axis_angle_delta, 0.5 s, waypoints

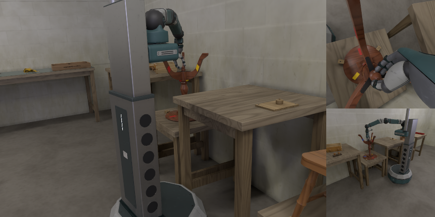R 555 431 949, 20 -57 -80, -25 76 -60, 23, tips 15 30 124, 24 66 125, 6 69 125. Base. Camera -638 -1131 1154, 52 81 -26, 83 -55 -6

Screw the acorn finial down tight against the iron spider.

position: 0.6 -0.2 -0.2; rotation: 0.03 -0.01 -1.00 68.4; gripper: 0.8; thumb: 0.1 0.3 -0.1; index: -0.1 -0.3 -0.1; middle: 0.0 -0.1 0.0
base: 0.0 0.0 0.0
